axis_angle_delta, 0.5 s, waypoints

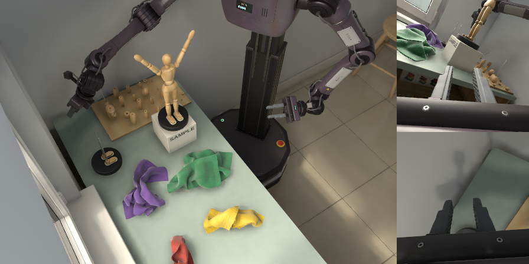R 646 -515 975, 28 -49 -83, -96 -14 -24, 30. L 192 149 843, 64 -76 12, -72 -54 43, 30. Base. Camera 1274 391 2207, -51 -28 -82, -46 89 -2

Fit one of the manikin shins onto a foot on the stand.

right position: -13.6 0.2 -6.9; rotation: 0.09 0.13 -0.99 34.5
left position: 0.0 0.0 0.0
